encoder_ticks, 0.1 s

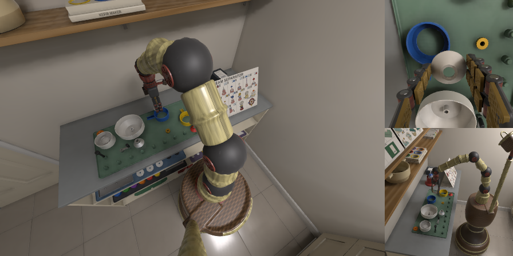R joints 6 9 27 87 1 57 -82, 601 -53 185, 0 1 -100, -97 24 0, 56. Torso joints 143. Base. Camera 29 146 821, 40 -35 -85, -66 -75 0
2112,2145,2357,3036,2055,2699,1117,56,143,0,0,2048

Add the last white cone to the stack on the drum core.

2171,2168,2343,3004,2048,2721,1062,51,143,0,0,2048
